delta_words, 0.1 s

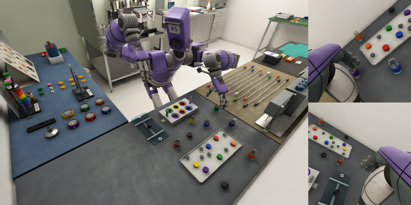R -48 365 659, 0 100 0, 48 0 -88, 96, tips 15 -12 123, 21 106 124, 4 106 125, -13 107 122. L 346 549 675, 0 100 0, -48 0 88, 96, tips 15 12 123, 23 -106 124, 6 -106 125, -10 -40 66. Base. Camera 672, 1 64 77, 100 -1 0

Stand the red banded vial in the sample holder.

R left 1 near 1 tipaway 0 L left 1 tipaway 0t500500500i500500500m500500500r500500500 B518502429
